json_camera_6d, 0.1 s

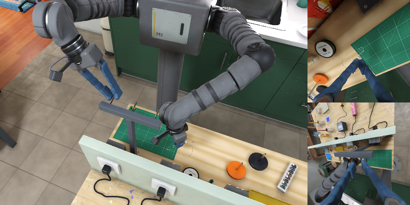R -122 -26 692, 47 68 57, -80 6 59, 18. L 107 177 993, 16 54 83, -39 -73 55, 0. Camera 957, 2 -60 -80
{"right": {"position": [-0.122, -0.026, 0.692], "rotation": [-0.367, 0.733, -0.573, -0.803, 0.062, 0.593], "gripper": 0.018}, "left": {"position": [0.107, 0.177, 0.993], "rotation": [-0.905, 0.415, -0.092, -0.393, -0.735, 0.553], "gripper": 0.000}}

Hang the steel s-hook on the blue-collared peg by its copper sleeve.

{"right": {"position": [-0.122, -0.026, 0.692], "rotation": [-0.367, 0.732, -0.573, -0.803, 0.061, 0.593], "gripper": 0.018}, "left": {"position": [0.107, 0.145, 0.983], "rotation": [-0.901, 0.409, -0.148, -0.418, -0.720, 0.554], "gripper": 0.000}}
